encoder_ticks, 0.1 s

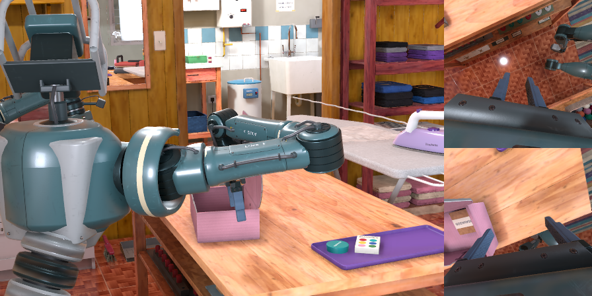R joints 121 75 -109 139 -83 96 -54, 306 -291 119, 6 -11 -99, -90 -45 -1, 108. L joints 94 49 -74 89 103 -99 -45, 498 229 183, 1 -25 -97, -100 -4 0, 35. Torso joints 271. Base. Camera -1110 -771 577, 92 33 -20, 34 -94 -3
3425,2903,813,3625,1108,3140,1429,108,3114,2606,1209,3058,3219,925,1540,35,271,0,0,2048

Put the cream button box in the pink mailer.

3430,3030,821,3643,1102,3184,1347,108,3114,2605,1209,3058,3218,925,1540,35,271,0,0,2048
